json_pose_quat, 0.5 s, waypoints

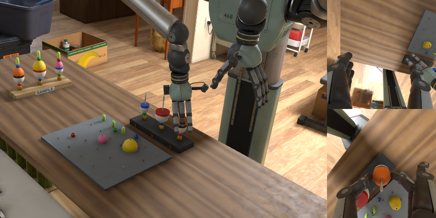R 400 -52 115, -8 12 -99, 81 59 0, 38, tips 0 -29 145, 23 89 140, 0 27 146, -23 94 137. L 527 190 346, 0 0 -100, 0 -100 0, 126, tips 0 76 145, 23 -74 147, 0 -74 147, -23 -74 147. Base. Camera 1559 603 844, -75 -47 -46, -57 82 8
{"right": {"position": [0.400, -0.052, 0.115], "rotation": [0.063, -0.450, -0.890, -0.034], "gripper": 0.038, "thumb": [0.000, -0.029, 0.145], "index": [0.023, 0.089, 0.140], "middle": [0.000, 0.027, 0.146], "ring": [-0.023, 0.094, 0.137]}, "left": {"position": [0.527, 0.190, 0.346], "rotation": [0.000, 1.000, 0.000, -0.001], "gripper": 0.126, "thumb": [0.000, 0.076, 0.145], "index": [0.023, -0.074, 0.147], "middle": [0.000, -0.074, 0.147], "ring": [-0.023, -0.074, 0.147]}, "base": [0.000, 0.000, 0.000]}

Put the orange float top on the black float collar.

{"right": {"position": [0.400, -0.052, 0.116], "rotation": [0.063, -0.457, -0.887, -0.033], "gripper": 0.041, "thumb": [0.000, -0.030, 0.145], "index": [0.023, 0.090, 0.140], "middle": [0.000, 0.028, 0.146], "ring": [-0.023, 0.093, 0.137]}}
